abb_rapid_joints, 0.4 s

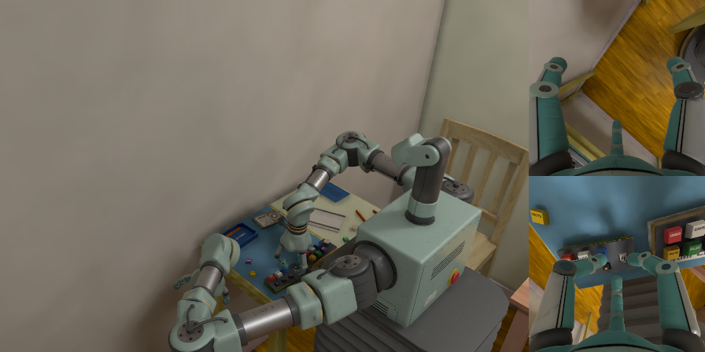R joints 90 10 -106 111 -123 90 31, 384 18 49, 1 0 -100, -72 -70 -1, 36, tips 0 -25 147, 23 13 147, -23 13 147. L joints 70 73 -74 131 -149 107 -87, 418 368 105, 30 12 -95, -32 -92 -21, 142, tips 0 82 147, 71 -41 147, -71 -41 147. Torso joints 344. Base. Camera -406 955 1211, 58 -59 -56, -70 -72 2
T_ROB_R: MoveAbsJ [90.2,10.2,-105.7,111.5,-122.8,89.9,31.5], vmax, fine, tool0;
T_ROB_R: g_MoveTo 35.7;
T_ROB_R: Set_thumb [0.0,-25.1,146.7];
T_ROB_R: Set_index [22.6,13.0,146.7];
T_ROB_R: Set_middle [-22.8,13.3,147.2];
T_ROB_L: MoveAbsJ [69.7,72.9,-73.8,131.3,-148.8,106.5,-86.8], vmax, fine, tool0;
T_ROB_L: g_MoveTo 142.1;
T_ROB_L: Set_thumb [0.0,82.0,146.6];
T_ROB_L: Set_index [71.1,-41.0,146.5];
T_ROB_L: Set_middle [-71.1,-41.0,146.5];
Set_torso [344.3];
Set_base [0.0,0.0,0.0];

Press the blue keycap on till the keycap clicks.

T_ROB_R: MoveAbsJ [87.8,10.1,-107.3,110.7,-124.9,88.5,32.0], vmax, fine, tool0;
T_ROB_R: g_MoveTo 36.9;
T_ROB_R: Set_thumb [0.0,-27.2,147.2];
T_ROB_R: Set_index [22.3,12.8,146.7];
T_ROB_R: Set_middle [-22.8,13.3,146.2];
T_ROB_L: MoveAbsJ [69.8,72.7,-73.9,130.9,-148.8,106.6,-87.0], vmax, fine, tool0;
Set_base [-0.1,0.1,0.0];
